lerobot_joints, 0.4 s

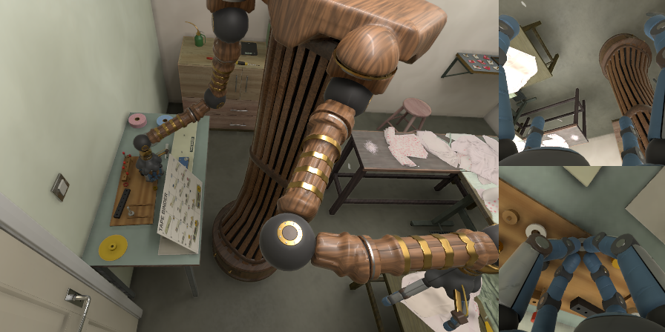R joints -56 -20 65 83 19 -75 -53, 417 -466 38, 0 1 -100, 76 65 1, 13, tips 0 -16 179, 17 0 179, 0 16 179, -16 0 178. L joints 15 83 87 125 -86 -97 21, 219 691 601, 0 0 -100, 94 -34 0, 195, tips 0 110 179, 110 0 179, 0 -110 179, -110 0 179. Torso joints 756. Base. Camera 734 451 1339, -48 -38 -79, -71 70 10
{"right_j1.pos": -56.5, "right_j2.pos": -19.9, "right_j3.pos": 65.0, "right_j4.pos": 82.8, "right_j5.pos": 19.2, "right_j6.pos": -74.8, "right_j7.pos": -52.8, "right_grip.pos": 6, "right_thumb_x.pos": 0.0, "right_thumb_y.pos": -16.0, "right_thumb_z.pos": 178.8, "right_index_x.pos": 16.6, "right_index_y.pos": -0.2, "right_index_z.pos": 178.7, "right_middle_x.pos": 0.4, "right_middle_y.pos": 16.1, "right_middle_z.pos": 178.5, "right_ring_x.pos": -16.4, "right_ring_y.pos": -0.2, "right_ring_z.pos": 178.3, "left_j1.pos": 14.5, "left_j2.pos": 82.6, "left_j3.pos": 86.8, "left_j4.pos": 125.4, "left_j5.pos": -85.7, "left_j6.pos": -97.0, "left_j7.pos": 20.5, "left_grip.pos": 100, "left_thumb_x.pos": 0.0, "left_thumb_y.pos": 109.7, "left_thumb_z.pos": 178.8, "left_index_x.pos": 109.8, "left_index_y.pos": 0.0, "left_index_z.pos": 178.8, "left_middle_x.pos": 0.0, "left_middle_y.pos": -109.8, "left_middle_z.pos": 178.8, "left_ring_x.pos": -109.8, "left_ring_y.pos": 0.0, "left_ring_z.pos": 178.8, "t1.pos": 756.3, "forward.pos": 0.0, "left.pos": 0.0, "turn_left.pos": 0.0}

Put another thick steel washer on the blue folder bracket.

{"right_j1.pos": -56.9, "right_j2.pos": -19.3, "right_j3.pos": 65.4, "right_j4.pos": 80.7, "right_j5.pos": 18.7, "right_j6.pos": -73.0, "right_j7.pos": -53.1, "right_grip.pos": 7, "right_thumb_x.pos": 0.0, "right_thumb_y.pos": -16.3, "right_thumb_z.pos": 179.0, "right_index_x.pos": 17.0, "right_index_y.pos": -0.1, "right_index_z.pos": 178.9, "right_middle_x.pos": 0.4, "right_middle_y.pos": 16.6, "right_middle_z.pos": 178.7, "right_ring_x.pos": -16.8, "right_ring_y.pos": -0.2, "right_ring_z.pos": 178.5, "left_j1.pos": 14.5, "left_j2.pos": 82.6, "left_j3.pos": 86.8, "left_j4.pos": 125.4, "left_j5.pos": -85.7, "left_j6.pos": -97.0, "left_j7.pos": 20.5, "left_grip.pos": 100, "left_thumb_x.pos": 0.0, "left_thumb_y.pos": 109.7, "left_thumb_z.pos": 178.8, "left_index_x.pos": 109.8, "left_index_y.pos": 0.0, "left_index_z.pos": 178.8, "left_middle_x.pos": 0.0, "left_middle_y.pos": -109.8, "left_middle_z.pos": 178.8, "left_ring_x.pos": -109.8, "left_ring_y.pos": 0.0, "left_ring_z.pos": 178.8, "t1.pos": 756.3, "forward.pos": -0.1, "left.pos": 0.1, "turn_left.pos": 0.0}
